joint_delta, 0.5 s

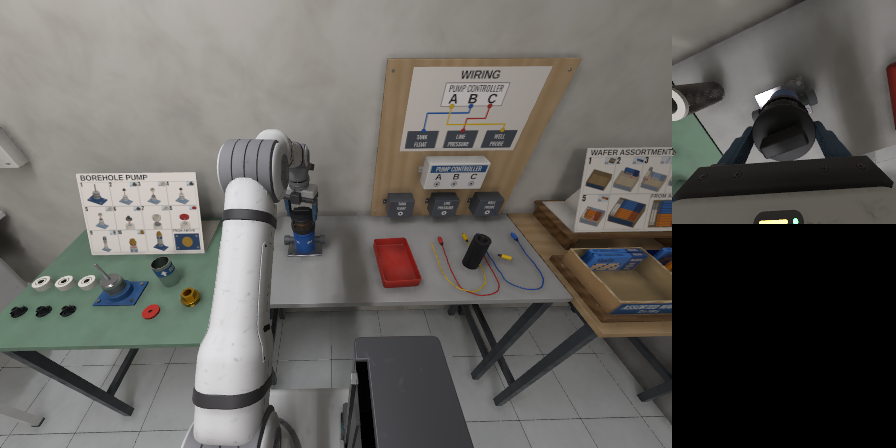R joints 93 46 73 0 61 -167, 25 -655 163, 0 0 -100, -96 28 0, 83. Torso joints 510. Base. Head -91 41. Camera -78 65 749, -2 -75 -66, -100 2 0

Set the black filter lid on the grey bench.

R500492493500516501491 B500500500
